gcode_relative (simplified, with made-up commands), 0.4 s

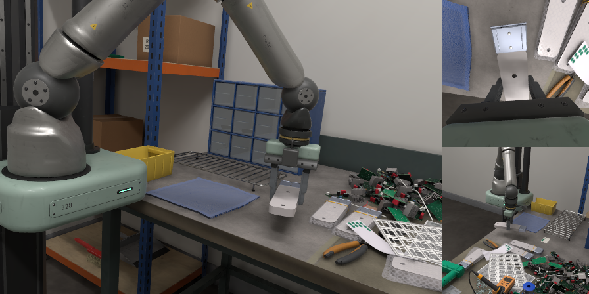R 431 324 70, 0 0 -100, 96 29 0, 52. Camera 721 -389 322, -55 81 -20, 82 57 9

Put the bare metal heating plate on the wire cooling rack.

G91 G1 X-67.8 Y61.9 Z8.4 A0.4 B0.1 C20.0 S41.6
